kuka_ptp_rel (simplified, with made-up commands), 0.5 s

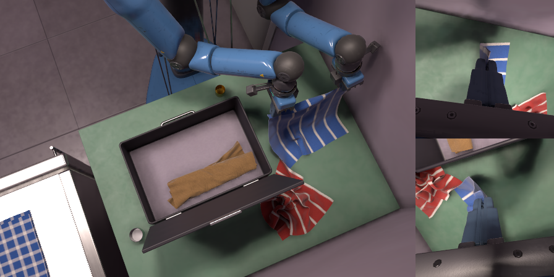R joints -49 21 98 -14 -114 -43, 431 110 210, 22 -8 -97, -97 7 -22, 1. L joints 14 1 124 -11 -112 -108, 433 346 209, 16 23 -96, 99 1 17, 3. Torso joints 748. Base. Camera 674 -210 1339, -21 8 -97, 37 93 0

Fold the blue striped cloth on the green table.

R: PTP_REL {A1 -0.06, A2 -0.36, A3 -0.60, A4 0.09, A5 0.92, A6 0.30}
R: GRIP(0.0)
L: PTP_REL {A1 -0.07, A2 -0.47, A3 -0.78, A4 0.08, A5 1.21, A6 0.32}
L: GRIP(0.0)
SET_torso({t1 44.3})
